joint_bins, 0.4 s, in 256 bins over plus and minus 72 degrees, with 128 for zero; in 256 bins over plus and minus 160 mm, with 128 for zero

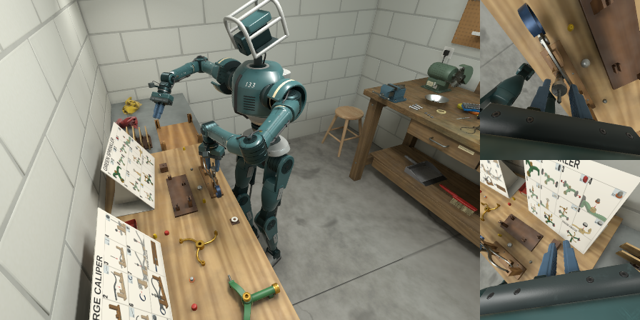R joints 110 99 -110 127 -91 48 -2, 421 -342 277, 60 35 -72, 49 -87 -1, 13. L joints 81 25 -100 118 -104 81 124, 335 46 129, 0 -1 -100, 50 -87 1, 34. Torso joints 501. Base. Camera 822 936 896, -48 -66 -58, -80 60 -2

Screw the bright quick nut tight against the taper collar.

128 128 128 128 128 128 128 30 130 127 126 128 128 127 97 36 128 128 128 128
